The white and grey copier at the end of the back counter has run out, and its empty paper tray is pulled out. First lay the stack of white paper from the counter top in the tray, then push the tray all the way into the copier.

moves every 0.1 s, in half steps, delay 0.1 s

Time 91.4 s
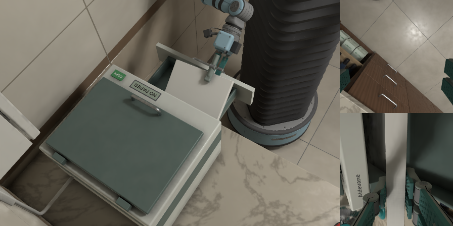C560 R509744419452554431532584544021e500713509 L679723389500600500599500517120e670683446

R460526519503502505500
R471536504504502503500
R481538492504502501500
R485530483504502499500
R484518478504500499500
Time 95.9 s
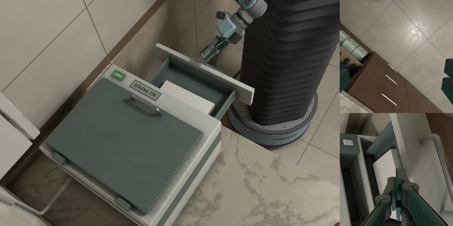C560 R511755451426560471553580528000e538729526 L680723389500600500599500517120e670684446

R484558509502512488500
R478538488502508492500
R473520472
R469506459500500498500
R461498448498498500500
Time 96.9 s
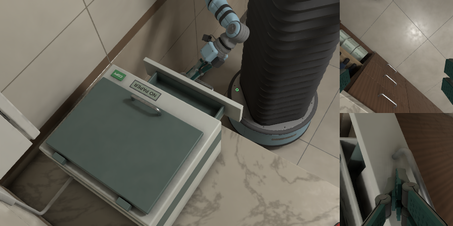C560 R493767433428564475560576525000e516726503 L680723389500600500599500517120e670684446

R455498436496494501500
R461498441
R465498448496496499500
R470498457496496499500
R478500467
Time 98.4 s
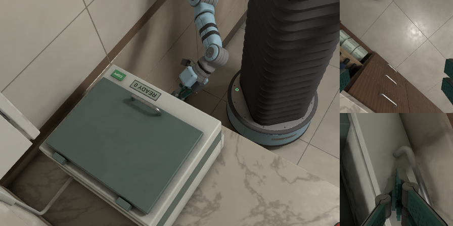C560 R478767410429563469558578525000e511723487 L680722390500600500599500517120e670684446

R514490511
R526486525500500500500
R532482533
R522486525
hold
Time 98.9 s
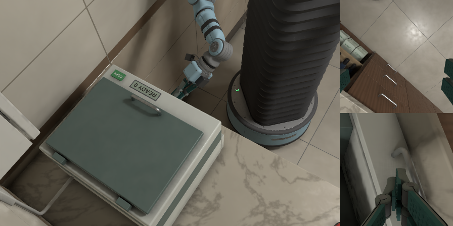C560 R483763415429563468558578525000e510723492 L680723389500600500599500517120e670683446

R500502502
hold
hold
hold
R514486511500500500540
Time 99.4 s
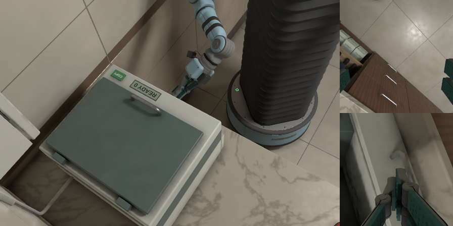C560 R483764416429563468558578525000e510723493 L680723389500600500599500517120e670684446

R529472520500500500540
R537462528500500500540
R541460530502500500540
R539462528502502500540
R530470522500502500540
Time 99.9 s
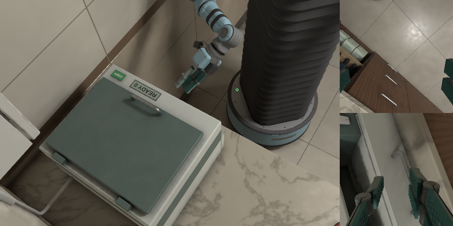C560 R492755422429563468558578525053e511723497 L680723389500600500599500517120e670683446

R516484513500502502540
R505496505502502502540
R500500500
R500500500500500500500
hold
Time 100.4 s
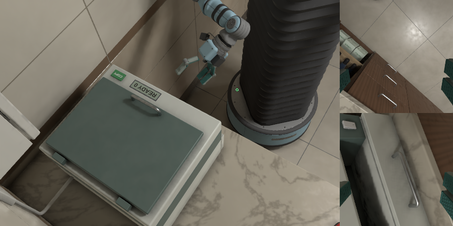C560 R495752424429563469557578525120e512724497 L680723389500600500599500517120e670684446

hold
hold
hold
hold
hold
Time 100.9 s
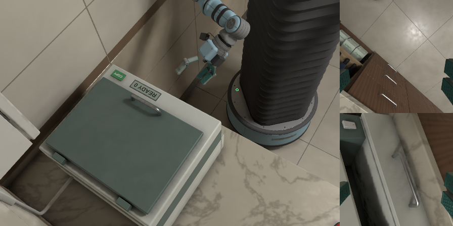C560 R495752425429562468557578525120e512724497 L680723389500600500599500517120e670684446

hold
hold
hold
hold
hold
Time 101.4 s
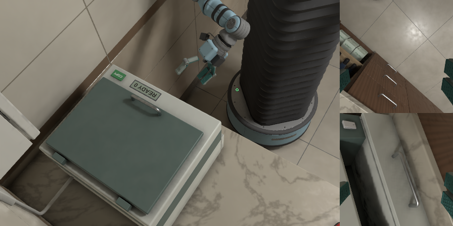C560 R495752425429563468557578525120e512724497 L680723389500600500599500517120e670684446

done
